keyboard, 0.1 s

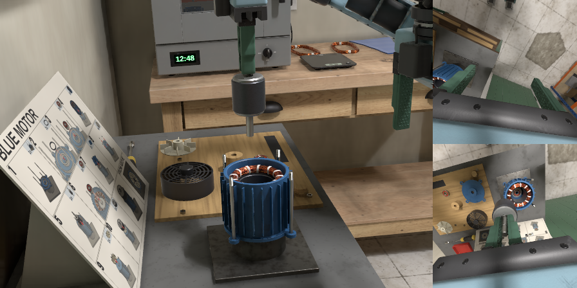R 37 176 781, 0 100 1, 10 1 -100, 12. L 247 228 578, 0 100 0, 29 0 -96, 110. Base. Camera 479, -2 36 93, 100 6 0

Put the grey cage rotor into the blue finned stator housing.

R> d2 f3 s15 x12
